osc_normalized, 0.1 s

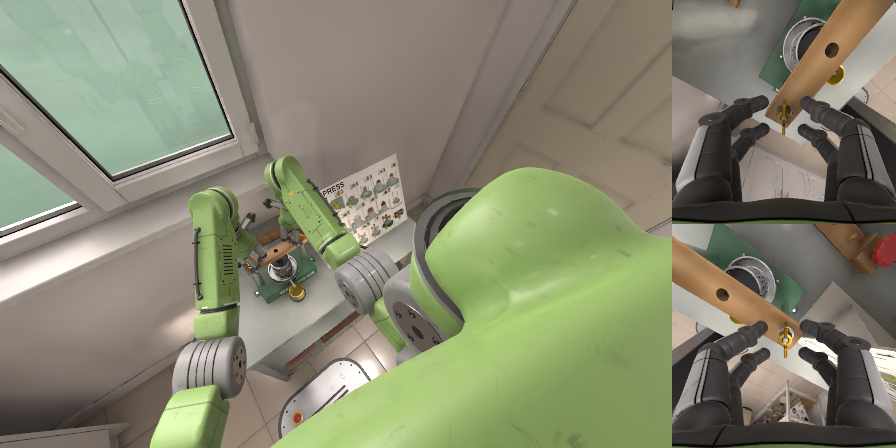R 504 -213 211, 0 0 -100, 57 -82 0, 35, tips 18 -25 147, 18 26 146, -18 26 147, -18 -26 147. L 511 -44 210, 0 0 -100, -85 -52 0, 34, tips 19 25 147, 18 -25 147, -18 -25 147, -18 25 146. Base. Camera 92 -46 851, 47 -36 -81, -61 -79 0

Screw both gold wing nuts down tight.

[0.000, 0.000, 0.000, 0.000, 0.000, 0.000, 0.44, 0.000, 0.000, 0.000, 0.000, 0.000, 0.000, 0.000, 0.000, 0.000, 0.000, 0.000, 0.000, 0.000, 0.000, 0.000, 0.000, 0.000, 0.000, 0.45, 0.000, 0.000, 0.000, 0.000, 0.000, 0.000, 0.000, 0.000, 0.000, 0.000, 0.000, 0.000, 0.000, 0.000, 0.000]
